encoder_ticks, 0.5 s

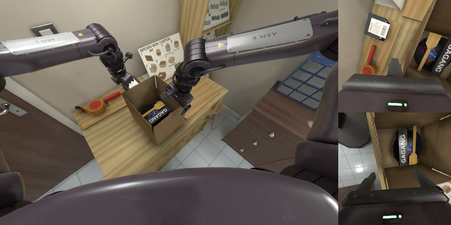R joints 121 31 -119 115 -57 8 47, 468 -71 1047, 19 14 -97, 78 58 24, 110. L joints 108 30 -113 82 -69 0 102, 631 181 1049, 32 5 -95, -61 -75 -25, 0. Torso joints 791. Base. Head -6 56. Camera 128 -7 1490, 55 -6 -83, -10 -99 0
3420,2395,689,3355,1395,2142,2582,110,3274,2391,766,2981,1262,2052,3203,0,791,0,0,2048,1981,2685

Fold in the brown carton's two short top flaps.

3398,2308,691,3235,1409,2174,2559,110,3271,2403,771,3095,1258,2004,3304,0,791,0,0,2048,1979,2685
